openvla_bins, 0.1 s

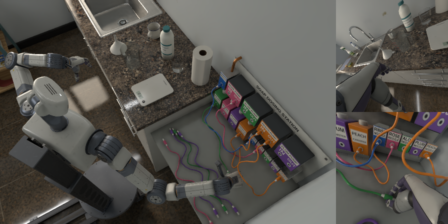R 337 342 1354, -3 19 98, 97 -21 7, 3, tips 16 33 125, 16 57 126, 6 44 65, -10 41 58, -22 41 52. L -481 -224 1425, 4 50 87, -46 78 -42, 96, tips 15 12 123, 21 -106 124, 4 -106 125, -13 -107 122, -28 -104 102. Base. Camera 1375, -4 -50 -87

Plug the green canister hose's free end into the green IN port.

125 128 129 127 129 129 0 128 128 128 128 128 128 128 128 128 127 129 127 128 128 128 128 128 128 128 128 128 255 128 128 128 128 128 128 128 128 128 128 128 128 128 128 128 128 128 128
